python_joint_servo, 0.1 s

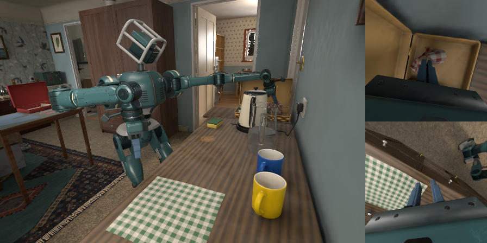R joints 100 51 -91 83 -85 96 -36, 522 -317 108, 2 0 -100, -93 37 -1, 25. L joints 94 62 -86 35 68 -73 -4, 515 735 104, 22 43 -88, 40 -86 -32, 2. Torso joints 320. Base. Camera 1073 -568 413, -73 61 -32, 65 76 -4
right.servo_j([1.737, 0.895, -1.596, 1.453, -1.490, 1.675, -0.630])
right.gripper.move(0.025)
left.servo_j([1.636, 1.081, -1.498, 0.615, 1.179, -1.268, -0.070])
left.gripper.move(0.002)
torso.move(0.320)
base.move(0.000, 0.000, 0.000)

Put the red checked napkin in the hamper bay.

left.servo_j([1.556, 1.074, -1.460, 0.635, 1.247, -1.250, -0.018])
left.gripper.move(0.000)
